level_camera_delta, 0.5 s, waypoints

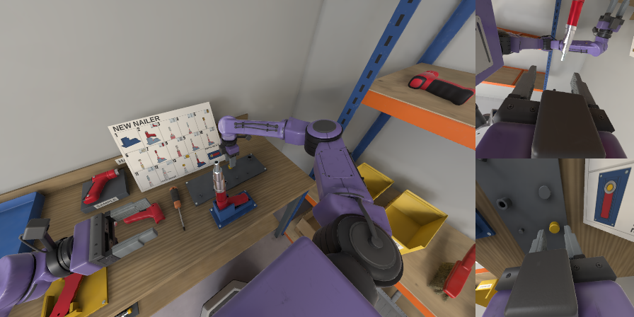R -36 570 529, 0 100 0, -49 0 87, 38. L -205 349 150, 86 0 52, -52 0 86, 70. Base. Head -34 46. Camera 621, 0 72 69, 100 0 0

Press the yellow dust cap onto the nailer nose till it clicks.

R500508500501500500500 L500500500500499500500 B500500500 E500500
